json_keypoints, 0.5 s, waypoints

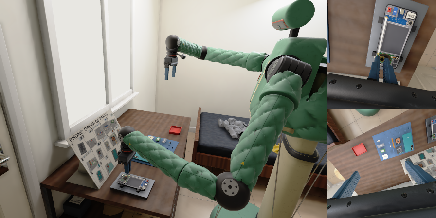R 681 81 504, 0 0 -100, 0 100 0, 110. L 705 529 76, 0 0 -100, -14 99 0, 10. Camera 262 1160 720, 36 -86 -36, -91 -41 6
{"right": {"points": [681.3, 81.6, 624.0, 681.0, 16.3, 504.1, 681.0, 146.3, 503.8]}, "left": {"points": [705.0, 528.4, 195.8, 702.9, 543.4, 75.8, 707.1, 513.9, 75.7]}}

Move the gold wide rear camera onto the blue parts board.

{"right": {"points": [681.2, 81.3, 623.9, 681.1, 16.1, 504.0, 681.0, 146.1, 503.9]}, "left": {"points": [670.7, 344.1, 195.0, 669.5, 354.2, 75.0, 672.0, 334.4, 75.0]}}
